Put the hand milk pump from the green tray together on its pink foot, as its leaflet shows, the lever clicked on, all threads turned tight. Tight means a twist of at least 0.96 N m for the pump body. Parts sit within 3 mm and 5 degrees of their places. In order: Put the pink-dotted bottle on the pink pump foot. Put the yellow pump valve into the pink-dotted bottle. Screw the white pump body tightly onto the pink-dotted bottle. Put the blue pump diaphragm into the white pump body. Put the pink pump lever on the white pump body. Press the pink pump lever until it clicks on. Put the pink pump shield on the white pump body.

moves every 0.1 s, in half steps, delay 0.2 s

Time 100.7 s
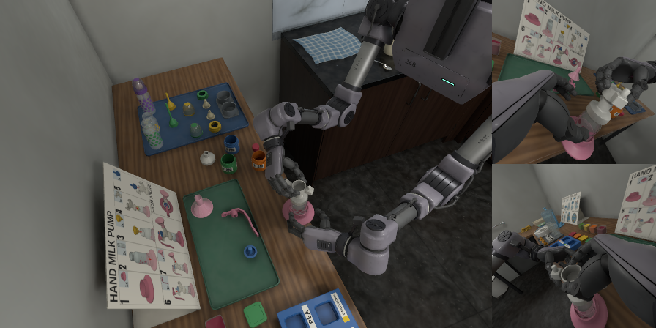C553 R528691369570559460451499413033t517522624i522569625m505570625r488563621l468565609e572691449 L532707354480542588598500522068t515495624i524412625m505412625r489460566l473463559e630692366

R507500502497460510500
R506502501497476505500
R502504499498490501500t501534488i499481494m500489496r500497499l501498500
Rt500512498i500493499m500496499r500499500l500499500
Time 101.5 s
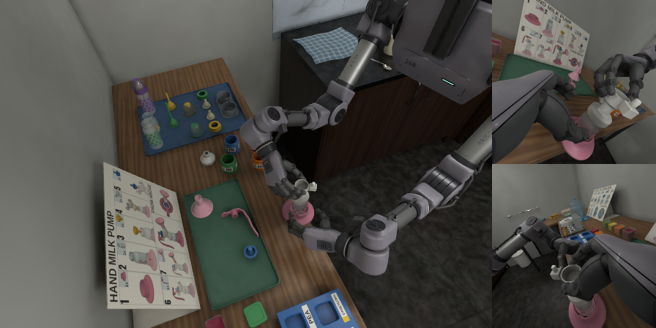C553 R530691370575563480478495403037t517519624i523571625m505572625r488563621l468566609e564685446 L532707353480542588598500522068t515495624i524412625m505412625r489460566l473463559e630692366

Rt499498500i500502500m500503500r500504500l499503500
Rt499494499i501507500m500507500r499508500l498508500
Rt499492499i501511499m500510500r499513500l498511500
Rt499493500i501510500m500510500r499514500l498512500
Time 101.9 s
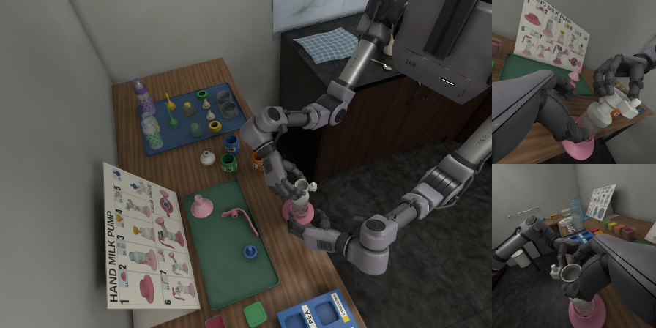C553 R530692370575563480478495403043t517517624i523574625m505575625r487568621l467571609e564685446 L532707353480542588598500522068t515495624i524412625m505412625r489460566l473463559e630692366

Ri500505500m500505500l499507500
Rt499499500i500501500l499504500
R498496501t499501500i500499500m500499500
R485484504m500498500
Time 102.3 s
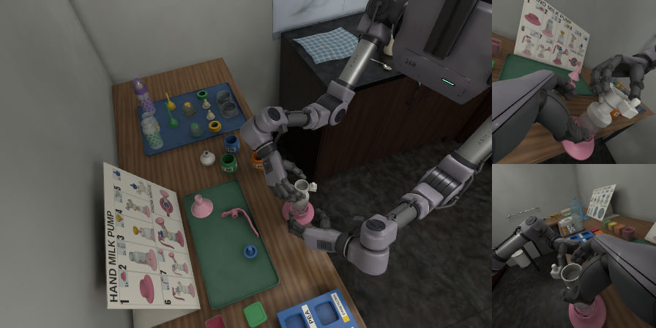C553 R530692370575563480478495403058t515510624i524583625m505584625r486582621l465582609e564685446 L532707353480542588598500522068t515495624i524412625m505412625r489460566l473463559e630692366

R469468509
R454450513
R448440515
R456446512
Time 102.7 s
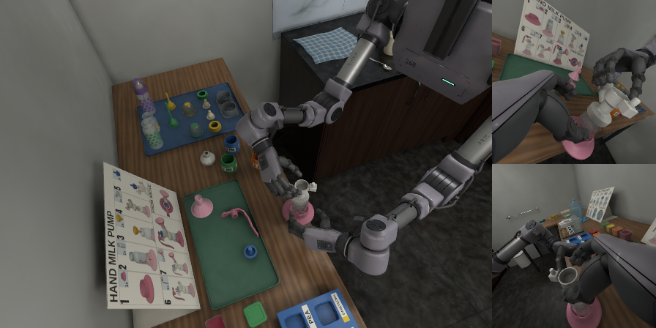C553 R524685372575563479478495403056t515511624i524582625m505582625r486582621l464583609e558681446 L532707353480542588598500522068t515495624i524412625m505412625r489460566l473463559e630692366

R471462508
R485480504
R497492502
hold
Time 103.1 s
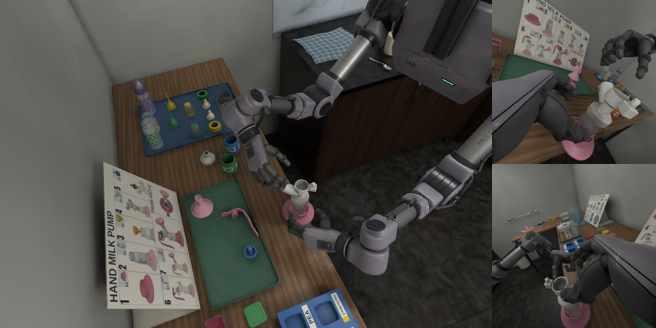C553 R517676374575563480478495403056t515511624i524582625m505582625r486582621l464583609e550675447 L532707353480542588598500522068t515495624i524412625m505412625r489460566l473463559e630692366

R500502500
L500500503t500497500i500502500m500502500
L496508518500504500500t500495500
L494518538500508500500t500490500i500505500m500504499r500500498l500500499
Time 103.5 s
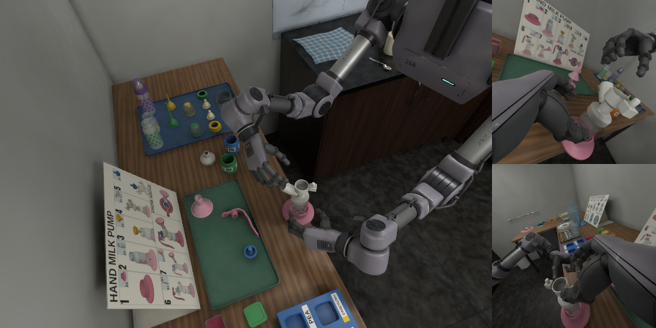C553 R517676374575563480478495403056t515511624i524582625m505582625r486582621l464583609e550675447 L532707354480542588598500522067t515495624i524412625m505412625r489460566l473463559e630692366

L493522546500510500500t500500501i500501500m500501500r500500501l500500501
L492524547500510500500t500503500l500500501
L493522539500506500500t500504500
L494520535500504500500i500499500
